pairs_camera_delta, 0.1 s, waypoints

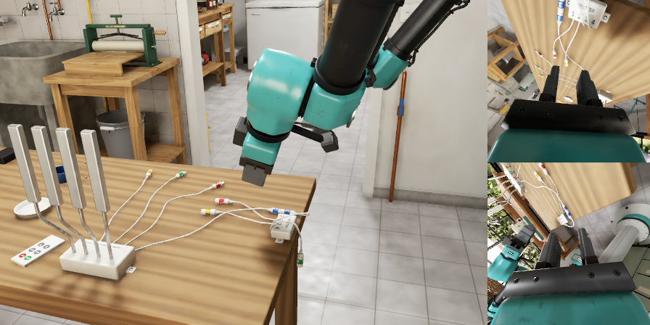R 153 -74 941, -46 87 -17, 58 45 68, 32. L 23 10 757, -14 63 76, -28 71 -65, 32. Camera 1300, -4 -91 -41

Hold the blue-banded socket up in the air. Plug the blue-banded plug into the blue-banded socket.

R: position x=+0 y=+1 z=+0 rotation rx=-0.4 ry=+0.0 rz=+0.1 | L: position x=-3 y=+0 z=-5 rotation rx=+0.6 ry=+0.0 rz=+0.0
